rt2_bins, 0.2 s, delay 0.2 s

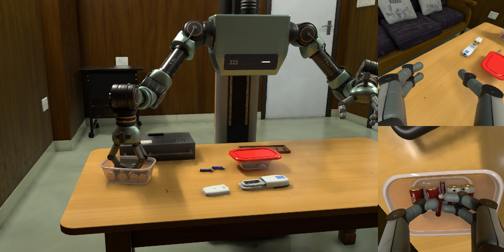R 526 -494 29, 0 0 -100, 26 97 0, 6, tips 0 -13 130, 12 12 130, -12 8 131. L 541 236 184, 64 -53 -56, -64 -77 0, 68, tips 0 43 146, 12 -42 147, -12 -43 147. Base. Camera 1533 -407 420, -96 10 -24, 10 99 0

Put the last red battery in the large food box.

0 128 128 128 128 128 128 215 128 126 128 128 129 128 128 132 128 128 128 128 128 128 128 117 128 128 128 128 128 128 128 128 128 128 128 128
